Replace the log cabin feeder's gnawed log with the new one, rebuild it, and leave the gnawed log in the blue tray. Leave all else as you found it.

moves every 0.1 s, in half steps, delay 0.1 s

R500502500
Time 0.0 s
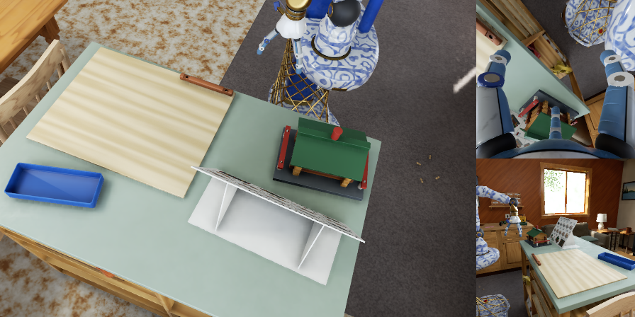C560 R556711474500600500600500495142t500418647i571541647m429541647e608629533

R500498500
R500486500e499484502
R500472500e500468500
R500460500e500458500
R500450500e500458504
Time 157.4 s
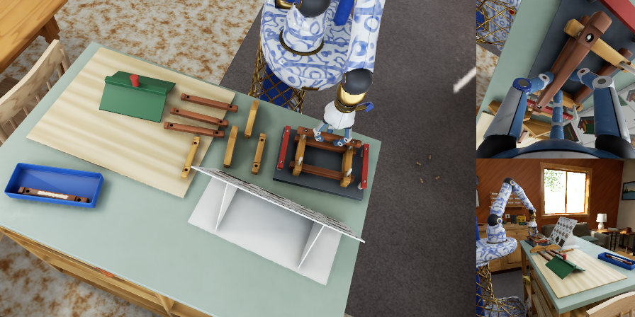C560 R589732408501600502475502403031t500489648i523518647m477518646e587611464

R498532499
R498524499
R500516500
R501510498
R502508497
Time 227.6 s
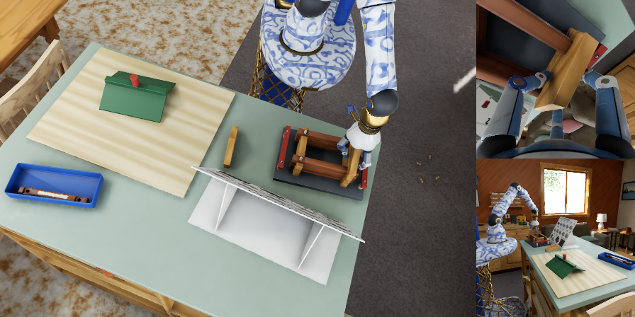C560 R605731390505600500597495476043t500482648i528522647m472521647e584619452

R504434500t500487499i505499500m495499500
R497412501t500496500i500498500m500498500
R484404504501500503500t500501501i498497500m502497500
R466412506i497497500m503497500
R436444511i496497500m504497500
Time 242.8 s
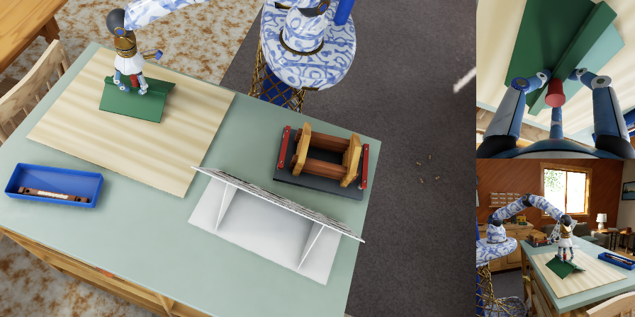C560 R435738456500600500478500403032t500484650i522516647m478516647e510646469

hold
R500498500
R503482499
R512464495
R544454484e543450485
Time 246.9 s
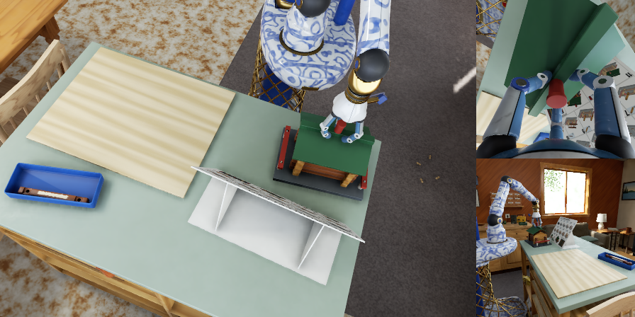C560 R587709396499600497477497403032t500485649i522518646m477517646e587608469

R498520496504500498500
R498520499
R498520499
R500522500
R500520500
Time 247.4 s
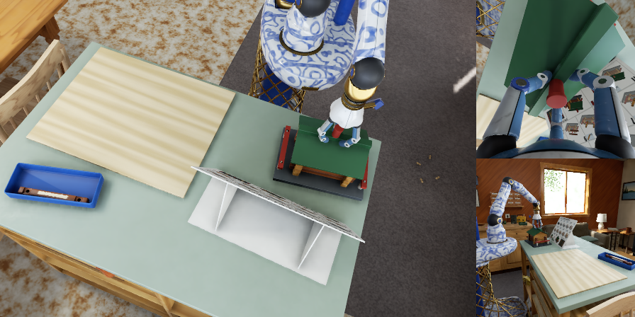C560 R586714395500600499476499403032t500485649i522518646m477517646e587609466

R500518500
R500512500
hold
Rt500508498i501495501m500493502
Rm500490502
Rt500506498i500496500m503495501
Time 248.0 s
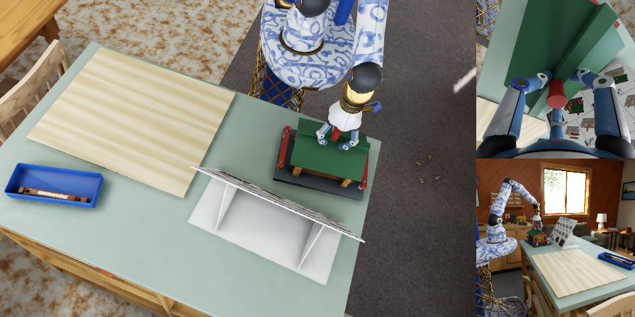C560 R586717395500600499476499403032t500485649i523518646m477517646e587610465

Rt500504498i500499499m500497499
Rt500501499i500500499m499501499
R501506498t500500498i501501499m498501498
Rt500499499i502501500m497501499
Rt500499499i503501500m496501500
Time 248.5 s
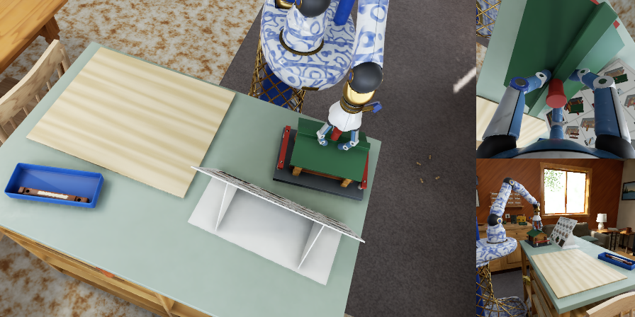C560 R586717395500600499477499403035t500482649i523518646m477518646e587611464

R499498497t500495499i506502500m494502500
R499482495t500484497i511503500m489504500
R498462492t500483497i509502500m491503500
R499432495t500490499i505500501m495501501
R494412499t500498500i501498500m499499500
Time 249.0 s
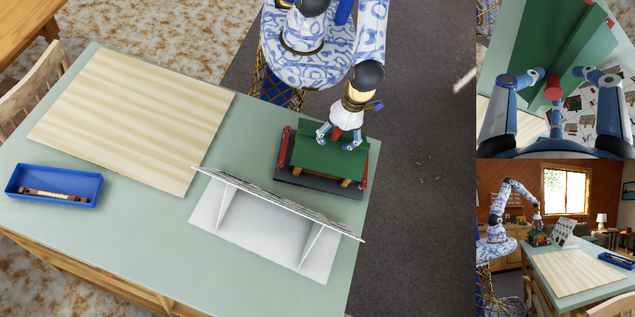C560 R586713394500600499477499403057t500468646i533521646m467521646e587610465

R468422503i498498500m502498500
R437446501i497497500m503497500
R410474499t500501500i496497500m504497500
R398494501i496498500m504497500
R397504503
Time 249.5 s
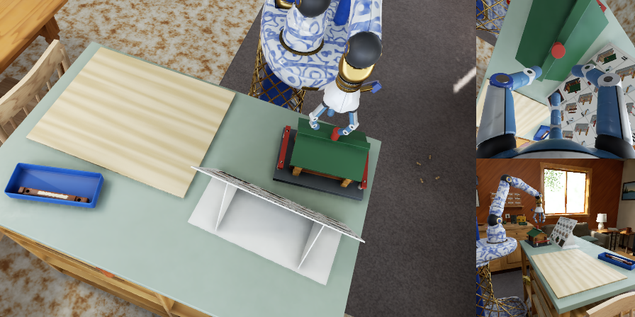C560 R574695394501600499476499403055t500466646i531518647m468519646e582606471

R407506502
R435506502
R462506501
R484504500
hold
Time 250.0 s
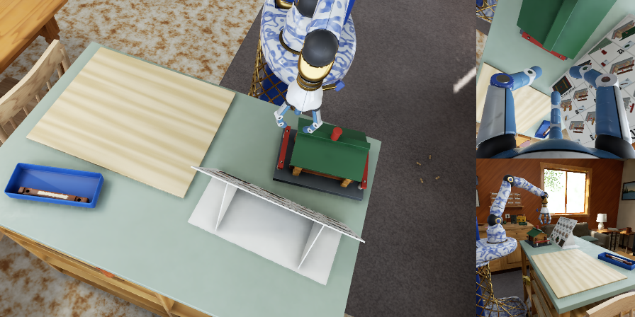C560 R554696395501600499477499403051t500467646i529517647m471517646e576607469

hold
hold
hold
hold
hold
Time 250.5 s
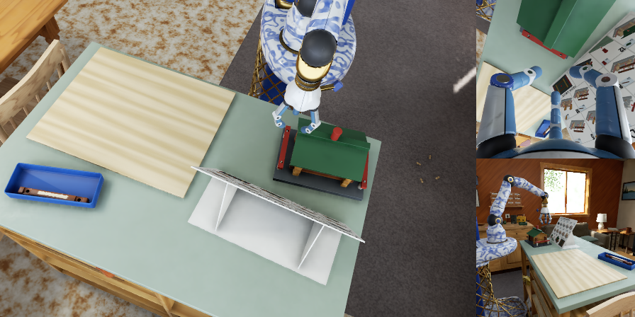C560 R553696394500600499477499403051t500467646i529517647m471517646e576607469

hold
hold
hold
hold
hold
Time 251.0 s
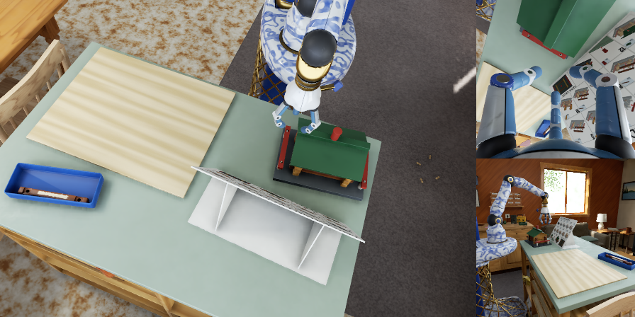C560 R553696394500600499477499403051t500467646i529517647m471517646e576607469

done
